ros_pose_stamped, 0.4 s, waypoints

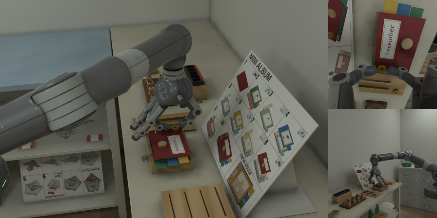R 625 297 61, 0 0 -100, -97 -23 0, 25, tips 0 -26 158, 30 123 159, 0 23 160, -30 118 162. Base. Camera 612 -726 746, -1 86 -52, 100 0 -3
pose: {position: {x: 0.6245, y: 0.2969, z: 0.0611}, orientation: {x: -0.785, y: 0.619, z: 0.001, w: 0.002}}
gripper: {position: 0.0252}
thumb: {thumb_x: 0.0000, thumb_y: -0.0258, thumb_z: 0.1575}
index: {index_x: 0.0303, index_y: 0.1230, index_z: 0.1585}
middle: {middle_x: 0.0000, middle_y: 0.0227, middle_z: 0.1597}
ring: {ring_x: -0.0303, ring_y: 0.1184, ring_z: 0.1625}
base: {forward: 0.0000, left: 0.0000, turn_left: 0.000}

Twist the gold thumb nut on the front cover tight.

pose: {position: {x: 0.6248, y: 0.2969, z: 0.0609}, orientation: {x: -0.757, y: 0.653, z: 0.001, w: 0.002}}
gripper: {position: 0.0161}
thumb: {thumb_x: 0.0000, thumb_y: -0.0208, thumb_z: 0.1575}
index: {index_x: 0.0303, index_y: 0.1255, index_z: 0.1561}
middle: {middle_x: 0.0000, middle_y: 0.0187, middle_z: 0.1597}
ring: {ring_x: -0.0303, ring_y: 0.1246, ring_z: 0.1573}
base: {forward: 0.0002, left: 0.0000, turn_left: 0.000}
